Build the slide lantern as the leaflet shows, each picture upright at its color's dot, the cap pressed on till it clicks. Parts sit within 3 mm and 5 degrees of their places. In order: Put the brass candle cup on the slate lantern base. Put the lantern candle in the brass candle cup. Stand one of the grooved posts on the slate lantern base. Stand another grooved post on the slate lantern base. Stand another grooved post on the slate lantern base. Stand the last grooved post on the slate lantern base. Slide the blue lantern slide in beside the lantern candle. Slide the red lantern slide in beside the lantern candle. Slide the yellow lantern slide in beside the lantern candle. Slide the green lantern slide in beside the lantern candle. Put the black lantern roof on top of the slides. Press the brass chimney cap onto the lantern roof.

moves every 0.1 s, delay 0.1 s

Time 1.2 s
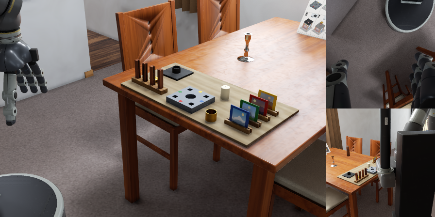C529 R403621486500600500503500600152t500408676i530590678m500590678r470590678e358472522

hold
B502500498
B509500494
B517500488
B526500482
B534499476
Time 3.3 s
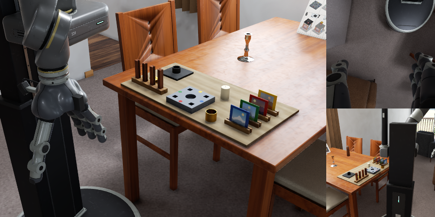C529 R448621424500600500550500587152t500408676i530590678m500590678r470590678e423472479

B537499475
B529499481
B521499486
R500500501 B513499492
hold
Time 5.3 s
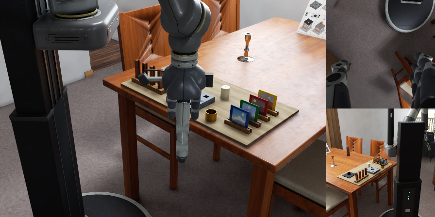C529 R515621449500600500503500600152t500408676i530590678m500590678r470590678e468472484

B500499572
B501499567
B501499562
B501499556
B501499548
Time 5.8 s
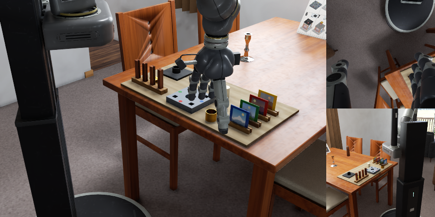C529 R534621477500600500477500597152t500408676i530590678m500590678r470590678e480472499

B501499539
B501499531
R500500499 B501499522
B501499512
R499500499
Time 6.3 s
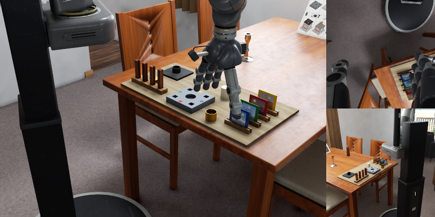C529 R541621492500600500465500594152t500408676i530590678m500590678r470590678e485472508

hold
hold
hold
Ri500502499r500502499 B500500500
Ri500510495r500510495
Ri500520490r500520490
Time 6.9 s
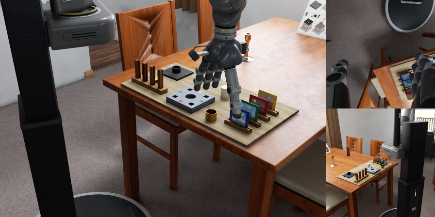C529 R541621492500600500465500594152t500408676i530591678m500590678r470591678e485472508

Ri500523487r500523487
Ri500525484r500525484
Ri500516489r500516489
Ri500511491r500511491
hold
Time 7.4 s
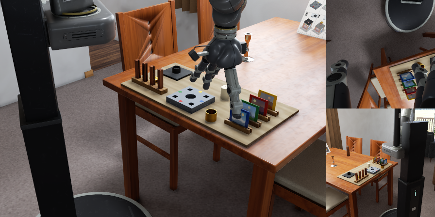C529 R541621492500600500465500594152t500407676i530621660m500590678r470621660e485472508

hold
R500495500t500508500m500493500
R500489501t500512500m500488500
R500483504500501500500t500511500m500489500
R500480508500503500500t500509499m500490499
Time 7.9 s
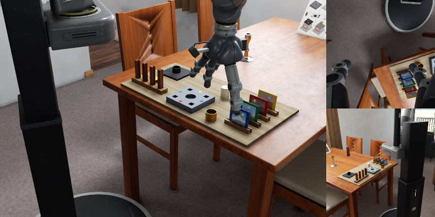C529 R541618492500600500465500594141t500416677i530625657m500581679r470625657e484470509

R501486516500506500500t500508499m500490499
R503495523500508500500t500507500m500489500
R503500526500509501500t500507500m500488500
R503500528500509500500t500507500m500487500
R502500529500509500500t500507500m500488500
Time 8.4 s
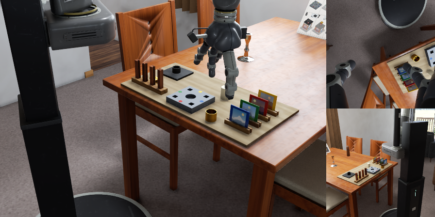C529 R542613503500600500478500598115t500427676i530625657m500565678r470625657e482466516

R502500529500510500500t500508500m500488500
R503500528500510500500t500508499m500488500
R503500528500509500500t500509500m500488500
R502500528501509500500t500509500m500488500
R502500528501510500500t500510500m500490500
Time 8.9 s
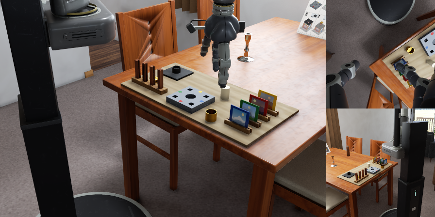C529 R543613519500600499497501600086t500437676i530625657m500547678r470625657e483465525

R502500528500510500500t500510500m500495500
R502501528500509500500t500510500m500496500
R502506529500509500500t500510500
R502514529500509500500t500511500
R503526528501509500500t500502500m500496500
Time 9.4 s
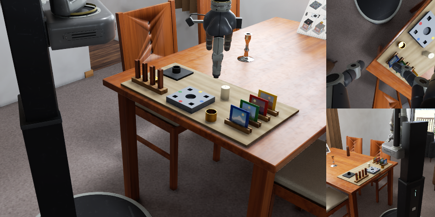C529 R543615535500600499516501599065t500450676i530625657m500539678r470625657e485465533

R503536528501510500500t500509499i500495504m500484497r500495504
R503542528500510500500t500505500i500500501m500500499r500500501
R503544529500509499500t500510499i500497502m500491498r500497502
R502545529500509499500t500502500i500502498m500509501r500502498
R502544528500509499500
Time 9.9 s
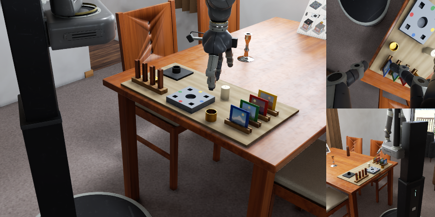C529 R545636551499600500535500594048t500460676i530622659m500531677r470622659e501476544

R502544527500509499500
R502544527500509499500t500499500
R502541523500507499500
R501535516501505499500
R500524508501503499500i500501500r500501500
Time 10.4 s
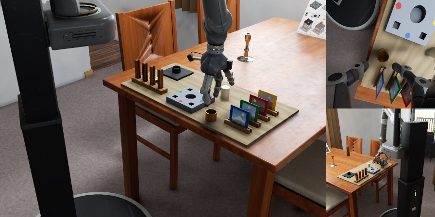C529 R545662566499600500550501586056t500459676i530624657m500539678r470624657e517499560

R500512503
R500504501
R500501500500500500500
hold
hold
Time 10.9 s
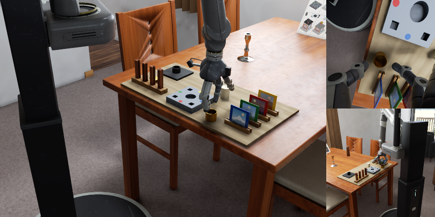C529 R545666566500600500551500586056t500459676i530625657m500539678r470625657e518501561

R501503499
R502507499t500504500m500497500
R502514499t500505500m500496500
R501518500
R500515500t500505500m500496500
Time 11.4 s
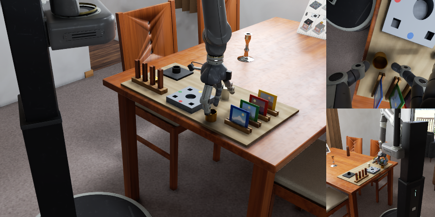C529 R546670566499600500551500586050t500462676i530625657m500536678r470625657e520505561

R500509500t500505500m500496500
R500504500t500505500m500496500
Rt500499500m500496500
R500500500t500498500m500496500
hold
Rt500505499i500499501m500496499r500499501
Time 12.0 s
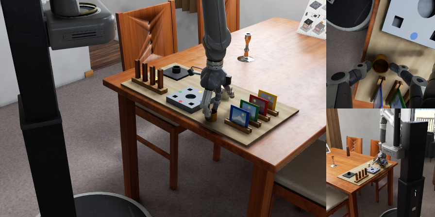C529 R546674566500600500551500586042t500466676i530625657m500531678r470625657e522509561

R500495500t500510498i500495504m500490497r500495504
R499488501t500514497i500492507m500484495r500492507
R497477505500501500500i500492507r500492507
R494469513500503500500t500512497i500492506m500483495r500492506
R487473528500506500500i500492506r500492506
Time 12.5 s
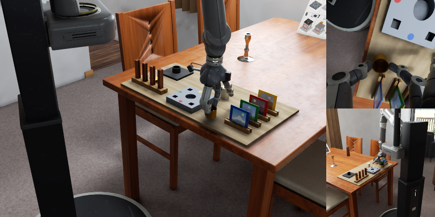C529 R545668567500600500552500585037t500469676i530619662m500529677r470619662e519504561

R480484543500508500500i500493505r500493505
R476493553500510500500i500492505r500492505
R474499555500511501500
R477503550500510501500i500494503r500494503
R481507541500508500500i500494503r500494503
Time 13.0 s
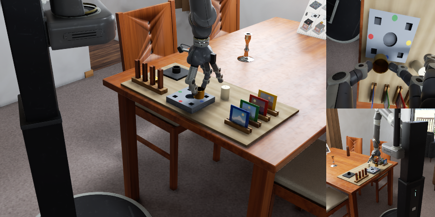C529 R534660590500600500565500576037t500469676i530607671m500529677r470607671e508496580

R488510525500504500500i500494503r500494503
R495510510500501500500i500493503r500493503
R499506502
Ri500495502r500495502
R500499500501500500500
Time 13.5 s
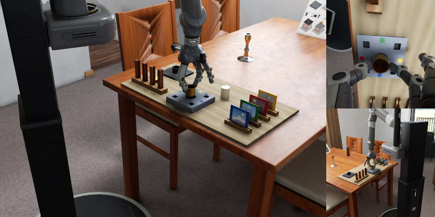C529 R528665602500600499571501570037t500469676i530598675m500529677r470598675e504500591

hold
hold
R501502499
R501503499500500499500
R501504499
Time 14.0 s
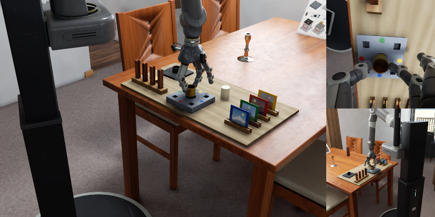C529 R528665602500600500571500570037t500469676i530595676m500529677r470595676e505501590

R501504499501500499500
R501505499
R501505499
R500504500
R500503500
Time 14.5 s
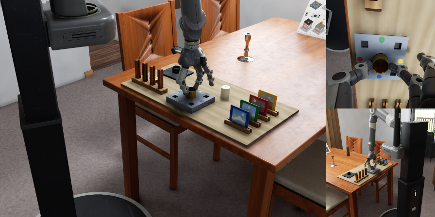C529 R529668602501600501571498570037t500469676i530595676m500529677r470595676e506503590

R500502500
hold
hold
hold
R500502500
R500505500t500508498m500487497
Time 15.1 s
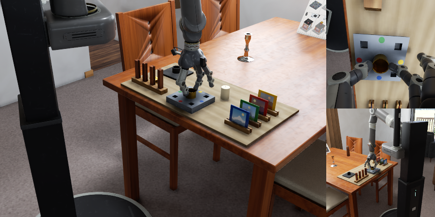C529 R529669602501600501571498570037t500469676i530595676m500529677r470595676e507504590

R500507500t500503499m500495499
R500507500t500499500m500501500
Rt500498500m500502500
Rt500497500m500503500
Rt500496500m500504500
Rt500494500i500514493m500505500r500514493
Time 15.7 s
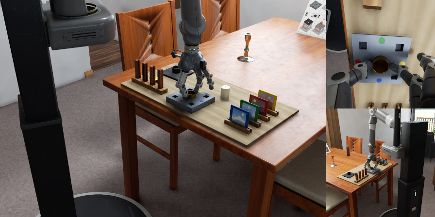C529 R529672602501600501571498570041t500467676i530595676m500532678r470595676e508506591

Ri500520489r500520489
Rt500497500i500520488r500520488
R500498499i500516489r500516489
R500493499i500511491r500511491
R501484500i500508493r500508493
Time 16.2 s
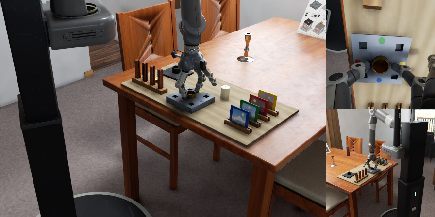C529 R529672602501600501571498570051t500462676i530616664m500536678r470616664e508506591

R504473501499500500500
R514469503t500501500m500498500e485478501
R530475506t500504499i500502498m500493499r500502498e492488500
R545486510t500501500i500505496m500498500r500505496e502503500
R557495511500501501500m500501500e511516500
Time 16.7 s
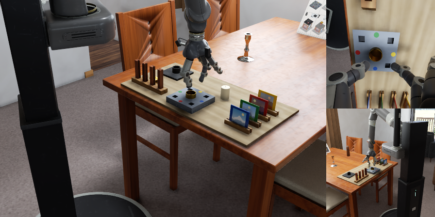C529 R535659604502600501571498570049t500462676i530619662m500535678r470619662e503497590

R557501511500501501500i500505496m500503501r500505496
R550505509i500504496r500504496
R537508507500500500500
R520510504
R507509502i500501499r500501499
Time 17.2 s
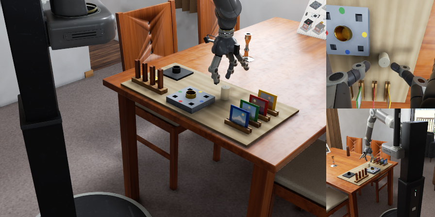C529 R563659610499600500572500570049t500463676i530624658m500535678r470624658e510509590

hold
R500500500
hold
hold
R501504499
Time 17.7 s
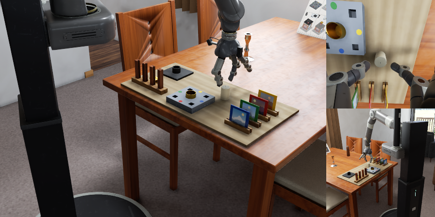C529 R565662610500600500572500570049t500463676i530625657m500535678r470625657e511512590

R502508498t500504500m500496500
R502515498m500495500
R501519499t500504500m500495500
R500516500500501500500t500504500m500495500
R500510500t500504500m500495500
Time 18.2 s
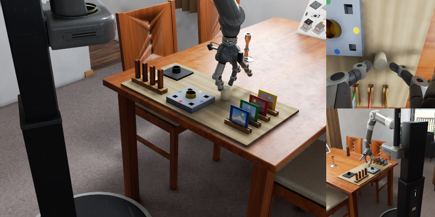C529 R565669610500600500572500569041t500466675i530625657m500531678r470625657e513518591

R501504500t500504500m500495500
Rt500504500m500495500
Rt500499500m500495500
Rt500503499i500498501m500494498r500498501
Rt500507498i500493506m500488496r500493506
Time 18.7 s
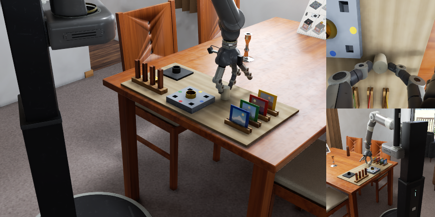C529 R566670610500600500572500569034t500469676i530625657m500526679r470625657e514519591

R499496500t500512497i500493506m500483494r500493506
R499490500i500492506r500492506
R495477499t500512497i500492506r500492506
R488466498i500492506m500483494r500492506
R473466495i500492505r500492505
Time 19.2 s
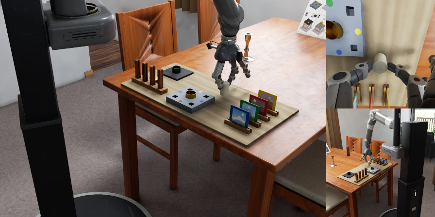C529 R564663609500600500572500569031t500470675i530614665m500525678r470614665e512514590

R457472492i500492505r500492505
R447484491i500492505r500492505
R444495490i500492505r500492505
R449503491i500492505r500492505
R459507492i500492504r500492504
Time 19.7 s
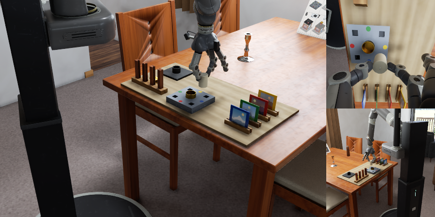C529 R536654603501600501572499569031t500470675i530601673m500525678r470601673e501493588

R475510495
R489510498
R497506500i500498501r500498501
hold
hold
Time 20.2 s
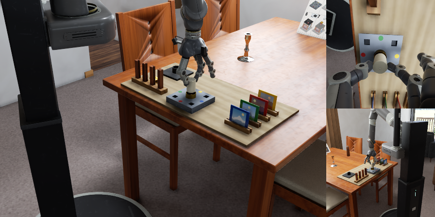C529 R529658602500600500572500569031t500470675i530596676m500525678r470596676e501494589

R500500499
hold
hold
R500501500
R500502500500500501500
R501502500
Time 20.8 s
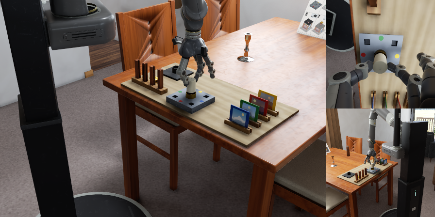C529 R529658602500600500572500569031t500470675i530595676m500525678r470595676e501495589

R501503500
R500504500501500500500
R500505500
R500505500
R499504500
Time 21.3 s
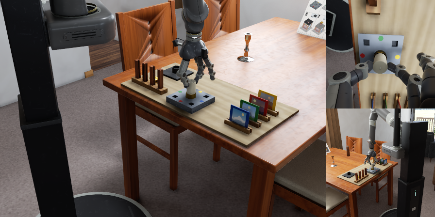C529 R529660602499600501572500569031t500470675i530595676m500525678r470595676e503497589

hold
R500500500
hold
hold
R500501500
R500504500
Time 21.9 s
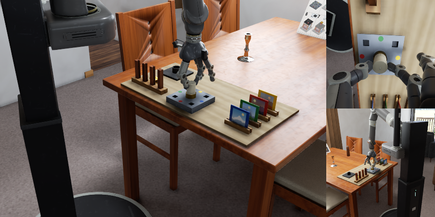C529 R529661602499600501572500569031t500470675i530595676m500525678r470595676e504498589

R500507500
R500510500
R500511500
R500511500t500509497m500487496
R500508500t500503499m500496499
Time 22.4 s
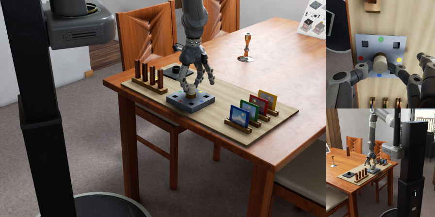C529 R529666602499600501572500569031t500470675i530595676m500525678r470595676e506501590

R500505499t500499500m500501500
Rt500498500m500502500
Rt500496500m500503500
R500501500t500495500m500504500
Rt500494500i500514492m500506500r500514492
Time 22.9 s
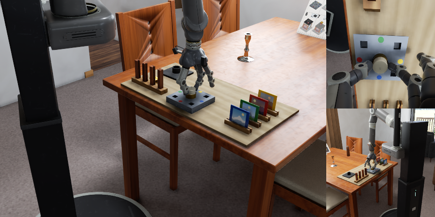C529 R529668602499600501572500569036t500468675i530595676m500527678r470595676e507504590

Rt500498500i500519489r500519489
Ri500524485r500524485
R500498500i500518488r500518488
R500495500i500511491r500511491
R500487500i500505495r500505495
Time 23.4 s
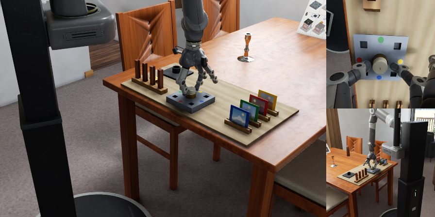C529 R529668602499600501572500569045t500464676i530619662m500533678r470619662e507503590

R499475500i500503497r500503497
R494465503t500504500m500495500
R486458510
R475461520500500499500t500504500m500495500
R464471528500499498500t500504500m500495500
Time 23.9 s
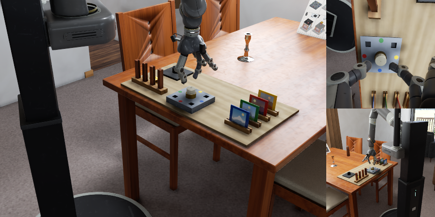C529 R525650605500600502572499569039t500467676i530621660m500529678r470621660e494486589

R457482533501499498500t500504500
R455492534501499499500t500501500i500503497m500497499r500503497
R458500532501499499500t500505499i500501499m500492498r500501499
R465506527t500501500i500503497m500498499r500503497
R474510519501500499500t500504499i500502498m500494498r500502498
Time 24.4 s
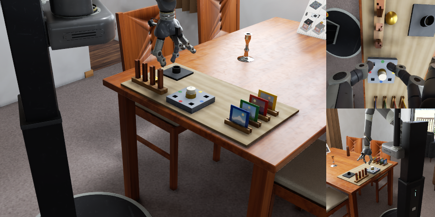C529 R501644622503600503571495570028t500471675i530620661m500523677r470620661e475482601

R487510510t500500501i500505496m500504501r500505496
R495508503i500503497
Ri500505496
Ri500505496r500504496
hold
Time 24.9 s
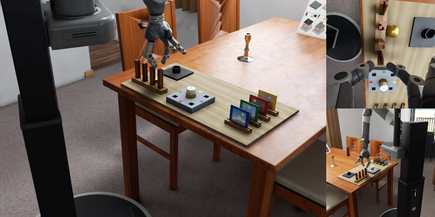C529 R496648626504600504571494570029t500472676i530620661m500525678r470622659e474484604

Ri500503497
R501502500r500504496
R503506499
R503511499500501500500t500505500m500496500r500503497
R502518499
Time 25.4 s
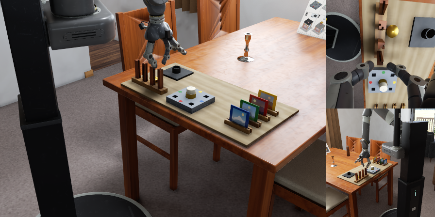C529 R496649626504600504571494570030t500472676i530624657m500525678r470621660e475485604

R501519499t500505500m500496500
R500515500t500505500m500496500
R500508500t500505500m500496500
Rt500505500m500496500
Rt500505500m500496500
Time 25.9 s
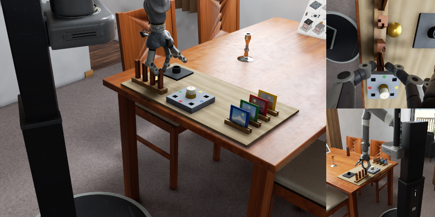C529 R497658626504600504572494569018t500478676i530624657m500520678r470620661e480492608

Rt500501500m500499500
Rt500505498i500498502m500492497r500503497
R499499499t500509496i500493506m500485494r500499500
R500495500t500513494m500480491r500495504
R500487500i500492506r500494505
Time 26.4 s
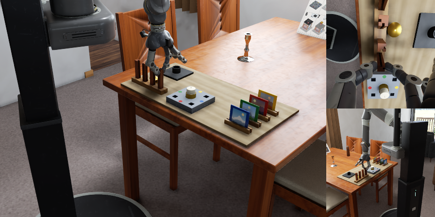C529 R497657625504600504572494569013t500481676i530621660m500518677r470617663e480492607

R500477499t500513495i500492506m500480492r500495504
R503474495i500492506r500496503
R509478488i500492505
R517486478i500492505r500497502
R526494467i500492505
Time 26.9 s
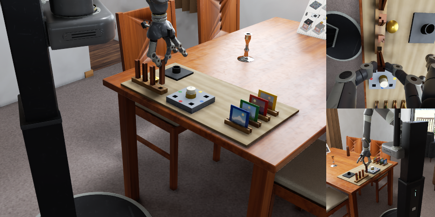C529 R500646622504600505572494569012t500482675i530609669m500517677r470610669e476483601

R531499458i500492505
R533500456i500492505
R533500455i500494503r500499501
R532500456
R529502459
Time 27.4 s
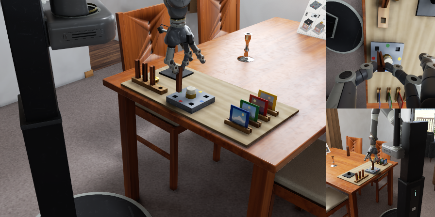C529 R520645597504600504572494569012t500482675i530598675m500517677r470608670e495481580

R525506466i500498501
R518509477
R509510488
R503507496
hold
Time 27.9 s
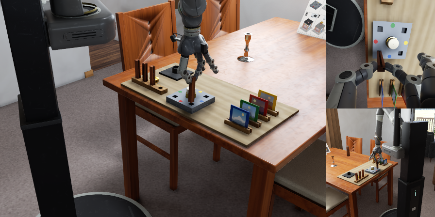C529 R528649586504600504572494569012t500482675i530596676m500517677r470606672e502484571

hold
hold
R499502500500500499500
R499503500
R499503500501500499500
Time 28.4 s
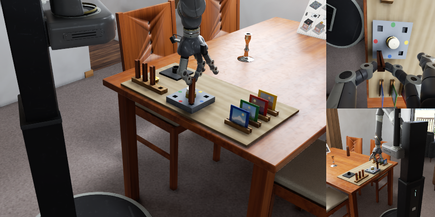C529 R528650586505600504572494569012t500482675i530596676m500517677r470606672e503485572

R499503500
R499504499
R500505500
R501505500
R500504500
